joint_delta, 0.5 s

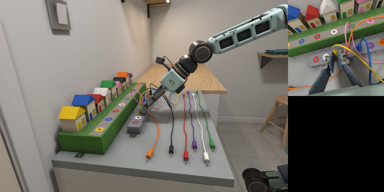R joints -14 16 -8 95 -4 24 10, 696 59 59, 70 1 -71, 0 -100 -2, 14. Torso joints 43. Base. Camera 559 659 303, 21 -93 -31, -98 -21 -5

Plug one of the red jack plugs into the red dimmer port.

R495471497512496520506507 B500500500
